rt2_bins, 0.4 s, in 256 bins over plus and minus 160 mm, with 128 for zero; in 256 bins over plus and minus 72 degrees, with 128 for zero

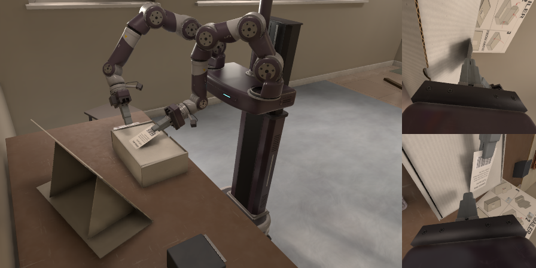R 528 -84 156, -2 61 -79, -4 79 61, 0. L 443 -5 138, 93 4 -37, 37 2 93, 0. Base. Camera 859 954 725, -48 -72 -50, -85 53 5

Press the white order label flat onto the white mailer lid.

0 125 183 105 128 128 128 254 119 129 109 128 128 128 255 128 128 128
